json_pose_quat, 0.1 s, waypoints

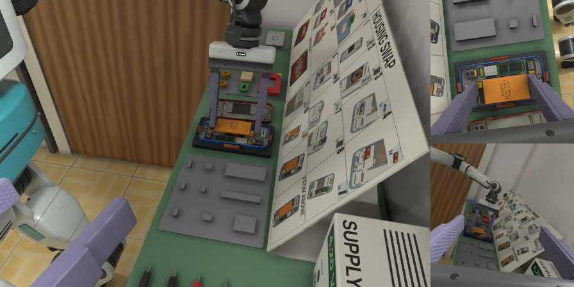R 402 -205 303, 24 97 -7, 93 -21 29, 128. L 486 256 38, 0 -33 -95, -100 -1 0, 85. Camera 564 -354 533, -15 73 -67, 98 20 0
{"right": {"position": [0.402, -0.205, 0.303], "rotation": [0.335, -0.503, -0.531, -0.594], "gripper": 0.128}, "left": {"position": [0.486, 0.256, 0.038], "rotation": [0.117, 0.701, -0.694, 0.117], "gripper": 0.085}}

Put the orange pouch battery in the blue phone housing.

{"left": {"position": [0.486, 0.256, 0.037], "rotation": [0.113, 0.700, -0.696, 0.116], "gripper": 0.082}}
